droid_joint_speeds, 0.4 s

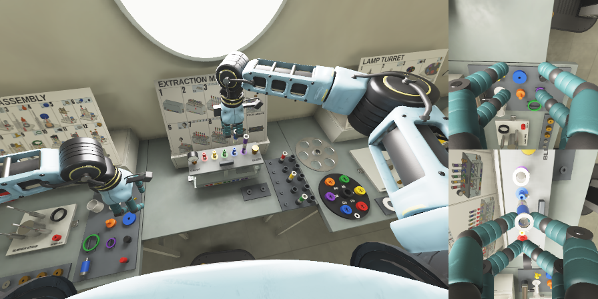R joints 89 23 -93 85 -90 87 57, 500 -61 272, -1 -1 -100, -99 -10 1, 8, tips 19 -11 129, 19 13 130, -19 4 128, -19 -6 128. L joints 105 76 -124 140 -102 75 -108, 317 244 220, 0 0 -100, -99 -12 0, 32, tips 19 24 131, 19 -24 131, -19 -24 131, -19 23 131. Torso joints 829. Base. Head -5 55. Camera 126 -5 718, 57 -5 -82, -9 -100 0

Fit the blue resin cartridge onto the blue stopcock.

[-0.04, -0.01, -0.02, -0.02, -0.03, -0.04, -0.01, 1.00, 0.000, 0.000, 0.000, 0.000, 0.000, 0.000, 0.000, 0.000, 0.000, 0.000, 0.000, 0.000, 0.00, 0.00, 0.00, 0.00, 0.00, 0.00, 0.00, 0.72, 0.000, 0.000, 0.000, 0.000, 0.000, 0.000, 0.000, 0.000, 0.000, 0.000, 0.000, 0.000, 0.000, 0.000, 0.000, 0.000, 0.00, 0.00]
